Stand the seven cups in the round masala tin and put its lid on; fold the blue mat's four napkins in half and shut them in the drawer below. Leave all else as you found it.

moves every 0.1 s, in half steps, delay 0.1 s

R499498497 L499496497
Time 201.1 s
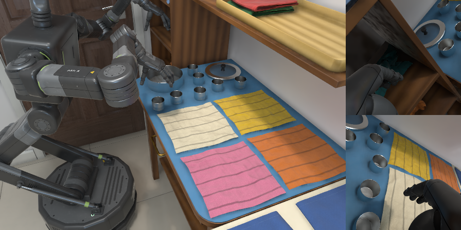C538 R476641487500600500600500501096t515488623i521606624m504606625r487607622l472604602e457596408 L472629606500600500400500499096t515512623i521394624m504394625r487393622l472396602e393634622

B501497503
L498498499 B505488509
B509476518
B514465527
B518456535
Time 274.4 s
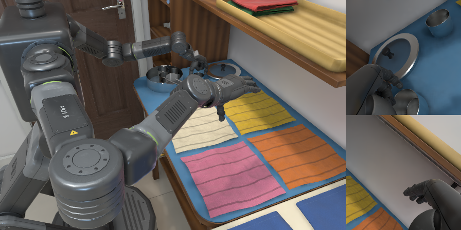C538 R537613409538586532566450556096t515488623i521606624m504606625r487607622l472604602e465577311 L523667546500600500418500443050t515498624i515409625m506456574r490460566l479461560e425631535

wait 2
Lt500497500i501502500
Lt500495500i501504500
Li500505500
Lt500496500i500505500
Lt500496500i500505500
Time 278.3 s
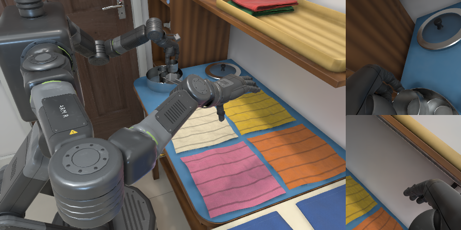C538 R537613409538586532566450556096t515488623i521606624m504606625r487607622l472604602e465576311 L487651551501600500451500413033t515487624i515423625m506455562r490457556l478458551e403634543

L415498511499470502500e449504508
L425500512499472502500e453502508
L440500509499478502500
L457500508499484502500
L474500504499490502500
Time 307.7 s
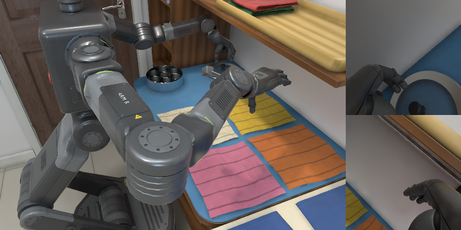C538 R561613418538586532566450556096t515488623i521606624m504606625r487607622l472604602e489576320 L558660572500600500404500473056t515489625i524420625m507418625r490460566l479461559e458617548

L497512501t500497500m500503500
L499512502t500497500
L499512502t500498500m500502500
L497512501t500494499i500503499m500504499r500500499l500500499
L498512499t500499500i500501500m500501500r499500500l500500501
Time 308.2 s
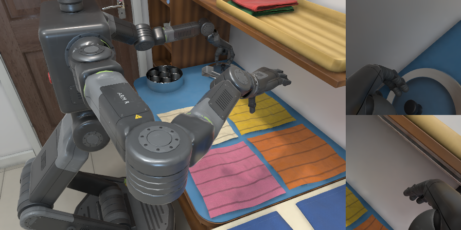C538 R561613418538586532566450556096t515488623i521606624m504606625r487607622l472604602e489576320 L558664572500600500404500473048t515485624i524423625m507423625r490460566l479461559e459618547

L498514499t500499500i500499500m500499500r500500501
L497514501r500500501l500500501
L497514501
L498512499
L498508499
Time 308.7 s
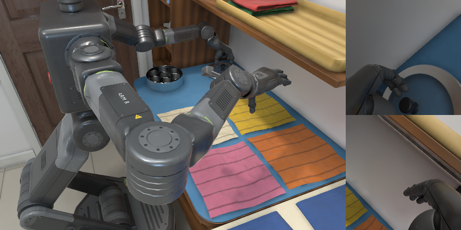C538 R561613418538586532566450556096t515488623i521606624m504606625r487607622l472604602e489576320 L558669572500600500404500473046t515484624i524423625m507423625r490460566l479461560e459619546

L497504501
hold
hold
hold
Lt500495500i500505500m500505500
hold
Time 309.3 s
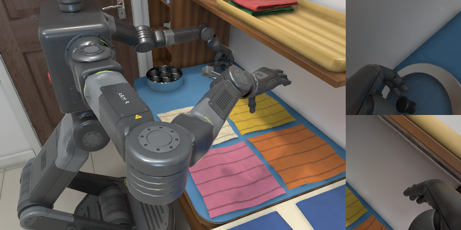C538 R561613418538586532566450556096t515488623i521606624m504606625r487607622l472604602e489576320 L558670572500600500404500473045t515483624i524423625m507423625r490460566l479461560e459619546

Lt500495500m500505500
Lt500496500i500505500m500505500
Lt500496500m500505500
Lt500496500i500504500m500505500
Lt499496500i500504500m500505500
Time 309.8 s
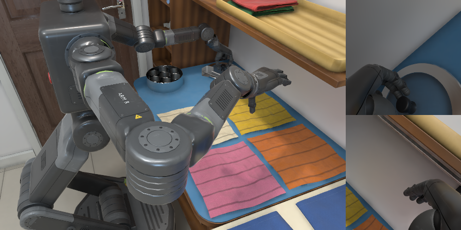C538 R561613418538586532566450556096t515488623i521606624m504606625r487607622l472604602e489576320 L558670572500600500404500473030t516476624i524431625m507432625r490460566l479461560e459619546

Lt499496500i500504500m500505500
Lt500496500i500504500m500505500
Lt500495500i500505500m500505500
Lt500495500i500505500m500505500
Lt500495500i500505500m500505500
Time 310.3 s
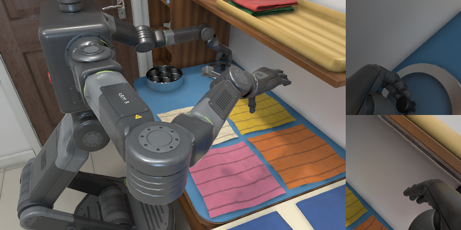C538 R561613418538586532566450556096t515488623i521606624m504606625r487607622l472604602e489576320 L558670572500600500404500473017t515470625i524438625m507439625r490460566l479461560e459619546

Lt500501500i500505500m500505500
Lt500498499i500501500m500501499
Lt501489497i499504499m499504498r500500498l500500499
Lt502479493i499506497m499507496r500500497l501500497
Lt502475491i498510496m499511495
Lt502479492i498511496r500500497l501499497
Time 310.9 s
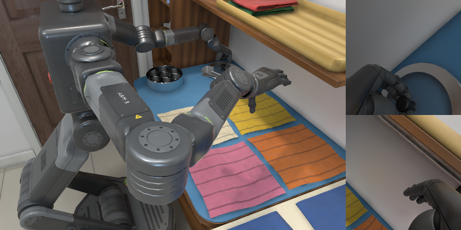C538 R561613418538586532566450556096t515488623i521606624m504606625r487607622l472604602e489576320 L558670572500600500404500473010t516466624i524440625m506442625r490460564l479461558e459619546

Lr500500497l501500497
Lt501481493r500500497
Lr500500497l500500498
hold
Li498511496r500499497l500500498
L498496499
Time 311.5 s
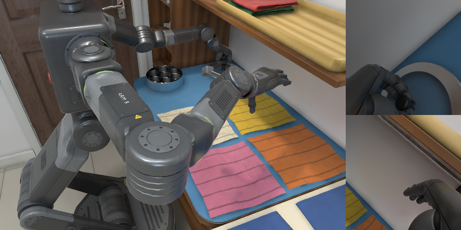C538 R561613418538586532566450556096t515488623i521606624m504606625r487607622l472604602e489576320 L558670572500600501404500473009t515465623i524440625m506443625r490460560l479460554e459619546

L498492499l500499498
L497486501
L497480501r499499499
L498474499
L498466499t501482494i498511496l500499499
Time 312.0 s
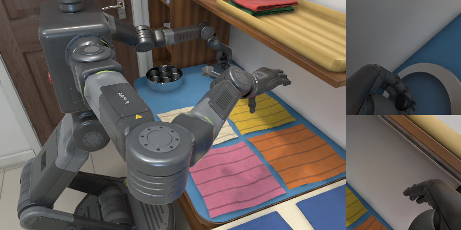C538 R561613418538586532566450556096t515488623i521606624m504606625r487607622l472604602e489576320 L558667572500600500404500473007t515464623i524441625m506444625r490459557l479460552e459619547

L497462501r500499499
L497460501500502500500
L494462499
L486464496498502499500
L473470491498502499500
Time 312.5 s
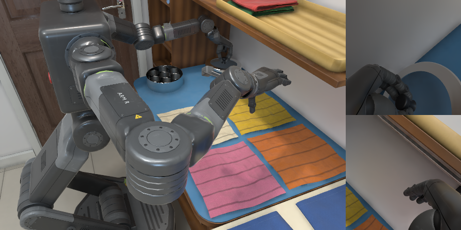C538 R561613418538586532566450556096t515488623i521606624m504606625r487607622l472604602e489576320 L557658572500600500403500474007t515464623i524441625m506444624r490458556l478459551e457617549

L460474487500504500500
L446476483500506500500
L436478481498506499500i497512495r500499499
L429482478500506500500
L430484476500508500500
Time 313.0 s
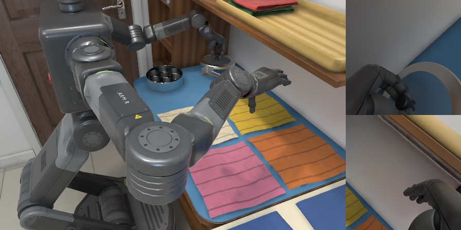C538 R561613418538586532566450556096t515488623i521606624m504606625r487607622l472604602e489576320 L544652567501600500402501478007t515464623i524441625m506444624r490457556l478459551e442622556

L430486476499508502500e433506526
L427490477497508501500
L427492477498508499500
L427494477500506500500
L426494475499506502500
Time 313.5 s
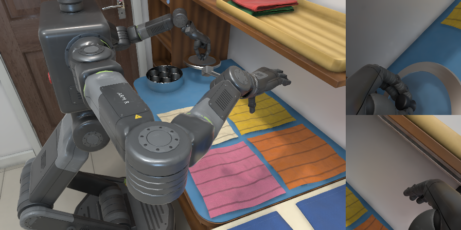C538 R561613418538586532566450556096t515488623i521606624m504606625r487607622l472604602e489576320 L525650561501600500401501485007t515464623i524441625m505445624r490457556l478459551e423623562

L428496476499508502500
L427496477499508502500
L427498477499508502500
L428496476498508499500
L430496476498506499500
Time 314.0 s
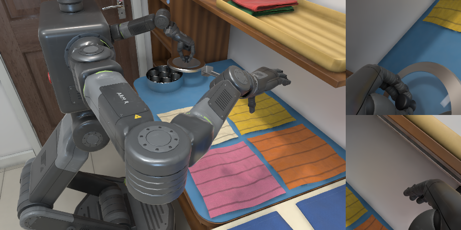C538 R561613418539586532566450556096t515488623i521606624m504606625r487607622l472604602e489576320 L505649555500600500400500492007t515464623i524441625m505445624r490457556l478459551e403619566

L431498477499506502500
L430498476499508502500
L437496480500506500500
L447496482500504500500
L460498487499504502500
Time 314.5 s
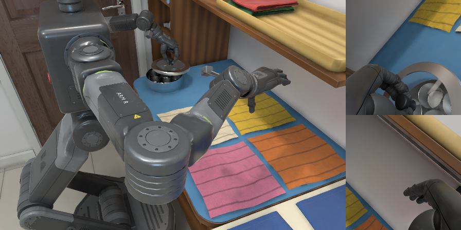C538 R561613418539586532566450556096t515488623i521606624m504606625r487607622l472604602e489576320 L487649549501600500400501498007t515464623i524441625m505445624r490457556l478459551e385607568

L475498492499504502500
L489498495
L496498498t500483494i497513496m500507497
hold
hold
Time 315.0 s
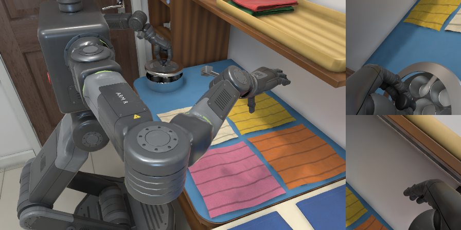C538 R561613418539586532566450556096t515488623i521606624m504606625r487607622l472604602e489576320 L481649547500600500400500500007t515464623i524440625m505444624r490457556l478459551e382605567

hold
hold
hold
L502500501
hold
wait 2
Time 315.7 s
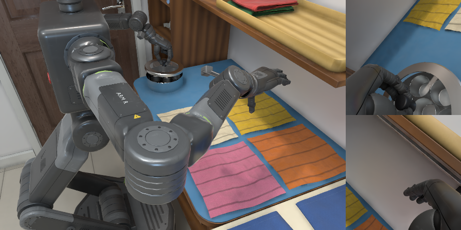C538 R561613418539586532566450556096t515488623i521606624m504606625r487607622l472604602e489576320 L482649547500600500400500500007t514464623i523441625m505444625r490457556l478459551e382605568

L502500501501500498500
L500502500502500496500i498514494
L498506499504500495500
L498510499504500495500
L498512499505500493500
L500512500505500493500
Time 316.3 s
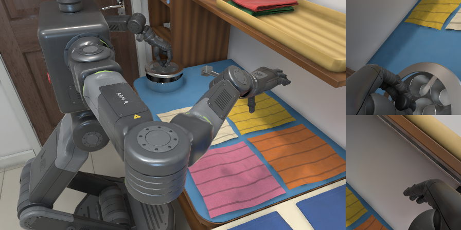C538 R561613418539586532566450556096t515488623i521606624m504606625r487607622l472604602e489576320 L481651547504600503400504500006t513464623i525442624m505444625r490457556l478459551e379607565

L500512500504500495500
L500512500
L501512498
L501510498t503483494
L500506500
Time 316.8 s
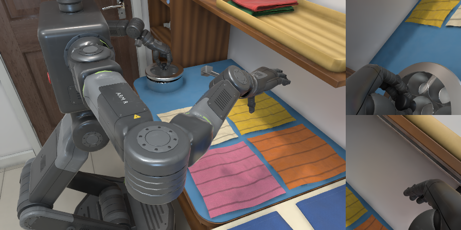C538 R560613418539586532566450556096t515488623i521606624m504606625r487607622l472604602e489576320 L481655547507600505400507500006t513464623i525442624m505444625r490457556l478459551e378610563

hold
L502500501
hold
hold
hold
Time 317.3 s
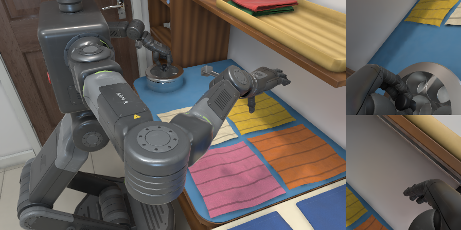C538 R561613418539586532566450556096t515488623i521606624m504606625r487607622l472604602e489576320 L481656547507600505400507500006t514464623i525442624m505445625r490457556l478459551e378611563

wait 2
L499500502501500498500
L499502502503500499500
L500504500
L501504498t504482493i496514494
L502506501
L502506501
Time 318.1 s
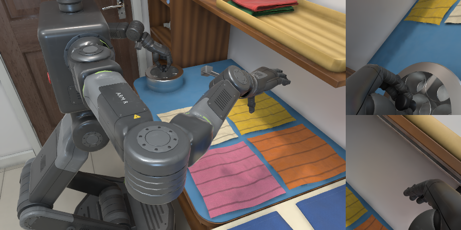C538 R561613418539586532566450556096t515488623i521606624m504606625r487607622l472604602e489576320 L481657547507600506400507500007t514464623i524442624m505445625r490457556l478459551e377611562

L500506500
L500506500
L500506500
L502504501
hold
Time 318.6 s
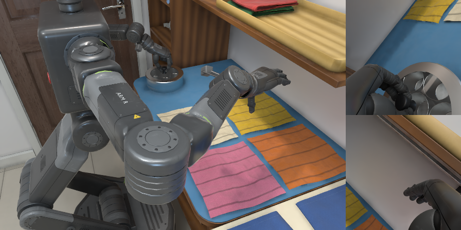C538 R560613418539586532566450556096t515488623i521606624m504606625r487607622l472604602e489576320 L481659547507600506400507500007t515465623i523441625m505445624r490457556l478459551e377612562

L500502500
Lt501482494m501505497
hold
hold
hold
L502502501
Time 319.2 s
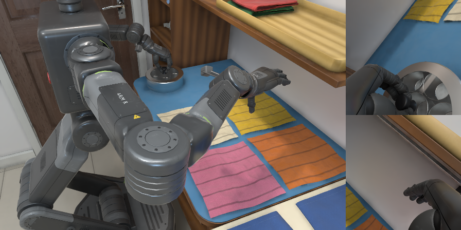C538 R560613418539586532566450556096t515488623i521606624m504606625r487607622l472604602e489576320 L481659547508600506400508500007t515465624i523441625m506445624r490457556l478459551e377613562

L502506501m500504498
L500508500
L500510500
L499512502
L499514502
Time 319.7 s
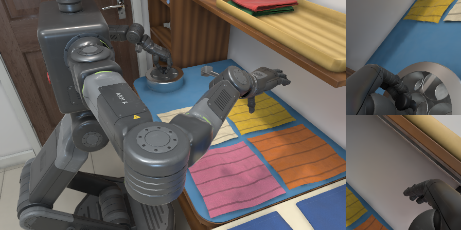C538 R560613418539586532566450556096t515488623i521606624m504606625r487607622l472604602e489576320 L481659547508599506400508500007t515465624i523441624m507445624r490457556l478459551e377613561

L499516502
L499518502
hold
hold
hold
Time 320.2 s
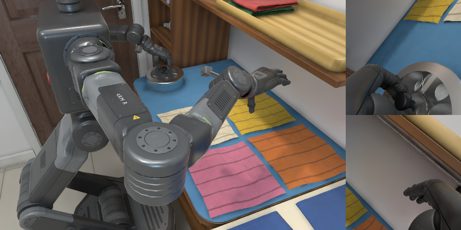C538 R560613418539586532566450556096t515488623i521606624m504606625r487607622l472604602e489576320 L482660547509599507400509500006t514465624i523442624m506445623r490457556l478459551e377613561

L498518504
L498520504
Lt503480492i499509497m499507497
L498522504
L498524504
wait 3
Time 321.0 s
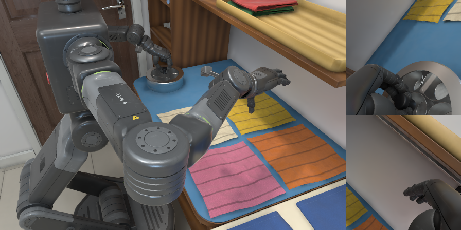C538 R560613418539586532566450556096t515488623i521606624m504606625r487607622l472604602e489576320 L481660547508599507400508500005t515464623i524441625m506446623r490457556l478459551e377613561

L499522502
L499520502
L499514502
L499510502
L500504500
L500500500
L500496500
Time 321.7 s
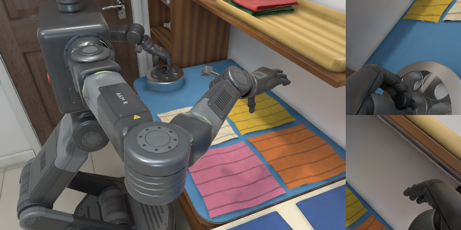C538 R561613418539586532566450556096t515488623i521606624m504606625r487607622l472604602e489576320 L481660547507600506400507500005t515464623i524440625m506446623r490457556l478459551e377613561

L500494500
L502490501
L502490501
L502490501
L502492501
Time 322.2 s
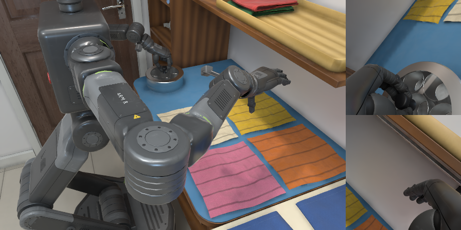C538 R561613418539586532566450556096t515488623i521606624m504606625r487607622l472604602e489576320 L481658547507600506400507500006t515463623i524440625m506446624r490457556l478459551e377612562

hold
L503496499
hold
L500498500
hold
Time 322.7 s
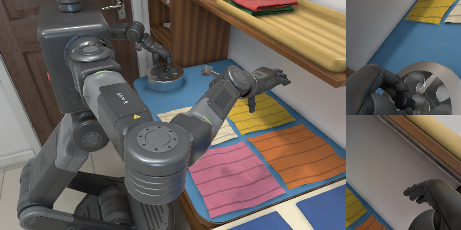C538 R561613418539586532566450556096t515488623i521606624m504606625r487607622l472604602e489576320 L481658547507600506400507500006t515463623i524440625m506446624r490457556l478459551e377612562

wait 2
L502496501
L501494503498500499500
L501492503496500498500
L499494502
L499496502497500501500
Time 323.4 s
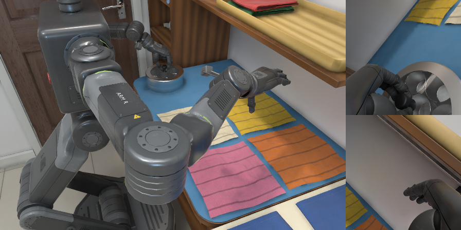C538 R561613418539586532566450556096t515488623i521606624m504606625r487607622l472604602e489576320 L481657547508600505400508500006t515463623i524440625m506446624r490457556l478459551e377611562

L499500502
L501504503
L500506500
L500506500
L500506500
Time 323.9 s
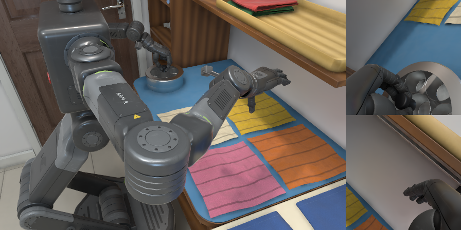C538 R561613418539586532566450556096t515488623i521606624m504606625r487607622l472604602e489576320 L481658548508600504400508500006t515463623i524440625m506446624r490457556l478459551e377611562

L502504501
L502504501
hold
hold
hold
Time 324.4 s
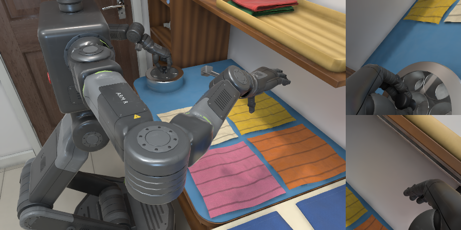C538 R561613418539586532566450556096t515488623i521606624m504606625r487607622l472604602e489576320 L481659548508600504400508500006t515463623i524440625m506446624r490457556l478459551e377612562

L501500498
Lt502483493m500507496
L500502500
L502504501
L502504501
L499506502
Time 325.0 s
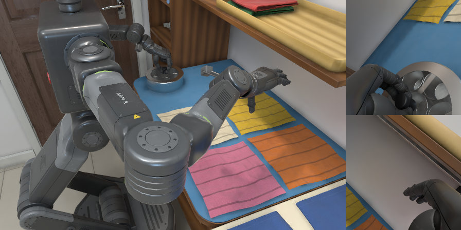C538 R560613418539586532566450556096t515488623i521606624m504606625r487607622l472604602e489576320 L481660547508600504400508500006t515463623i524440625m506446623r490457556l478459551e377612562

L499508502
L499510502
L499512502
L499516502
L498518504
L497520503
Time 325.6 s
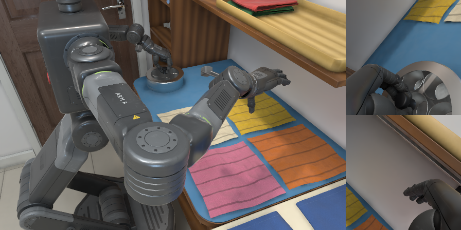C538 R560613418539586532566450556096t515488623i521606624m504606625r487607622l472604602e489576320 L481660548509600504400509500005t515463622i524440625m506447623r490457556l478459551e377612561

hold
L499520502t502483494m500504498
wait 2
R503500503 L499518502
L499516502
L499512502
L500508500
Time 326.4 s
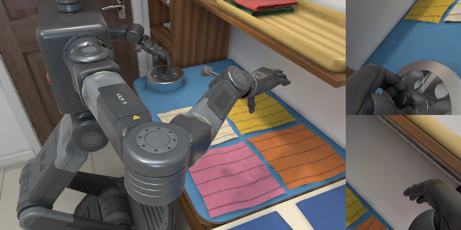C538 R560613418539586532566450556096t515488623i521606624m504606625r487607622l472604602e489576320 L481660548508600504400508500004t515462622i524439625m506448622r490457556l478459551e377612562

L500504500
L500500500
L501498498
L501494498
hold
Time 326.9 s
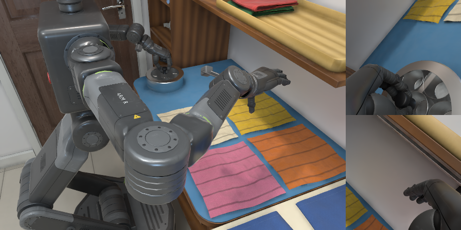C538 R560613418539586532566450556096t515488623i521606624m504606625r487607622l472604602e489576320 L481660547507600504400507500004t515462622i525439625m506447623r490457556l478459551e377612562

L502494501
L502494501
hold
hold
hold
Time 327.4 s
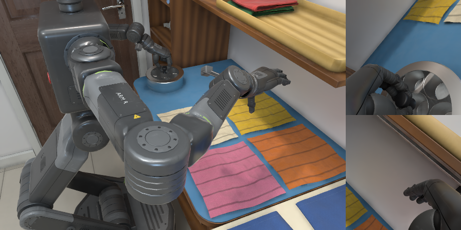C538 R561613418539586532566450556096t515488623i521606624m504606625r487607622l472604602e489576320 L481659548508600504400508500004t515462622i525438625m506447623r490457556l478459551e377611562

hold
L500500500
L500502500
L502504501
L502506501
L499506502
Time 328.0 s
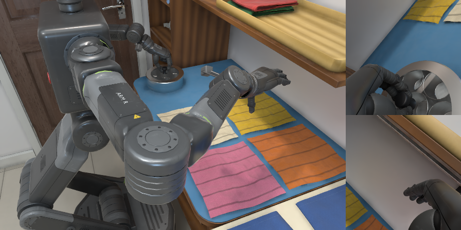C538 R560613418539586532566450556096t515488623i521606624m504606625r487607622l472604602e489576320 L481660548508600504400508500004t515462622i525439625m506447623r490457556l478459551e377612562

L499506502
L499508502
hold
L499508502
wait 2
L501510503t501492497i499506498m500503499
Lt500501500i500501500m500501500
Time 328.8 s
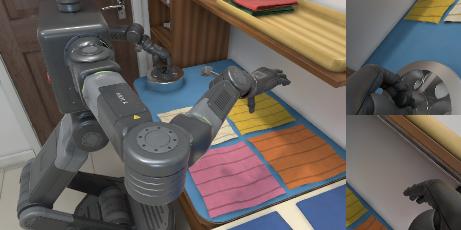C538 R560613418539586532566450556096t515488623i521606624m504606625r487607622l472604602e489576320 L481660548508600504400508500004t516462622i525438625m506447623r490457556l478459551e377612562

L499508502i500499500m500499500
Lt500502500i500498500m500498500
Lt500502500i499498500m500497500
Lt499503500i500497500m500496500
Lt499512502i500491500m500486502r500501504l500500502
Lt499522503i500484500m500479502l500501503
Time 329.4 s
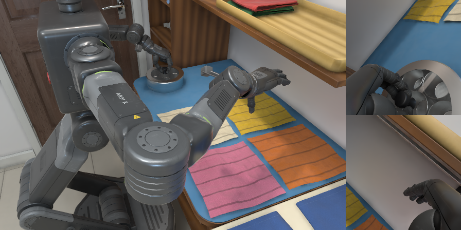C538 R560613418539586532566450556096t515488623i521606624m504606625r487607622l472604602e489576320 L481660548508600504400508500011t516464622i525434625m506441623r490457556l478459551e376612562

Lt499527502i500482499m500479501r500502507l501502506
Lt499528502i499494500m500490501
Lt500525501i499502500r500500504l500500503
Lt500521501r500500502l500500502
Lt500517500m500501500r500500502l500500502
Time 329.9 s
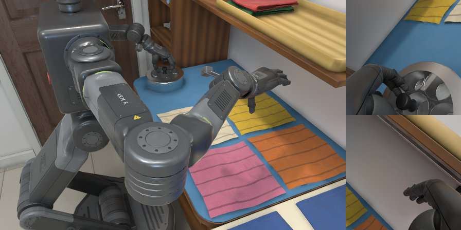C538 R561613418539586532566450555096t515488623i521606624m504606625r487607622l472604602e489576320 L482659548508600504400508500048t515486624i524423625m506423625r490459564l478460557e377612562

L496510500
L496508500t500510500r500500502
L497504501t501506501r500501501
Lt501502501
L500502500t501498501
Lt500495500
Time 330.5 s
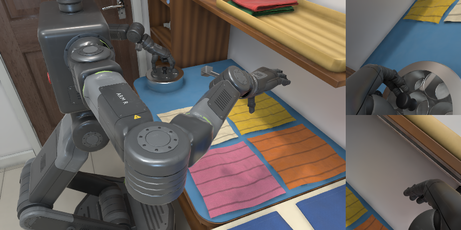C538 R560613418539586532566450556096t515488623i521606624m504606625r487607622l472604602e489576320 L481659548507600504400507500056t515494625i524423625m506423625r490460566l478461559e377611562

Lt500493500
Lt501491500
Lt501491500
Lt501491500
Lt500492500
L502500501
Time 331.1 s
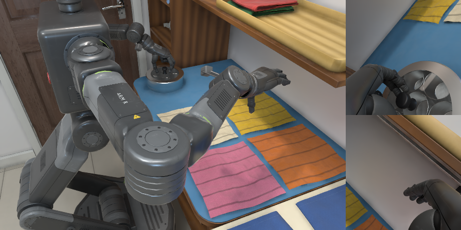C538 R560613418539586532566450556096t515488623i521606624m504606625r487607622l472604602e489576320 L481659548507600504400507500046t515484625i524423625m506423625r490460566l478461559e377611562

L502496501t500495499
L502486501
L500476500t500501500
L501466498501498498500t500503500
L504460495499498497500
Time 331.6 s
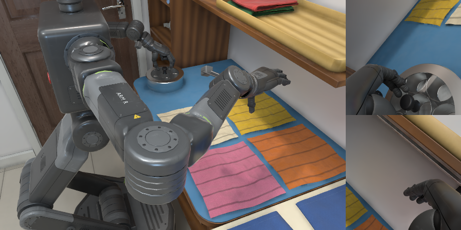C538 R560613418539586532566450556096t515488623i521606624m504606625r487607622l472604602e489576320 L481655547508600504400508500043t515481624i524423625m506423625r490460566l478461559e377610563

L514456488498494495500
L524452480498490490500
L531454474498488488500
L533458468497486486500
L529466473497488488500
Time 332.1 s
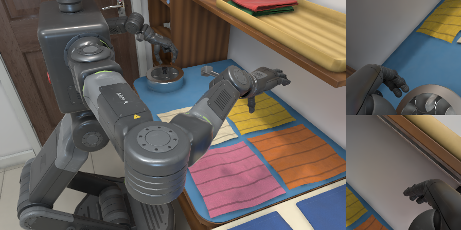C538 R561613418539586532566450556096t515488623i521606624m504606625r487607622l472604602e489576320 L487643542517599503402517490044t515483624i524423625m506424625r490460566l478461559e382614563

L519476480498492490500
L511488489
hold
hold
L502500501
hold
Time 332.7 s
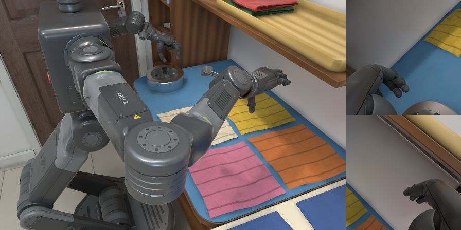C538 R561613418539586532566450556096t515488623i521606624m504606625r487607622l472604602e489576320 L490639539521598503403521486044t515483624i524423625m506424625r490460566l478461559e386618562

hold
B498500500
B493499500
B485498500
B477496500
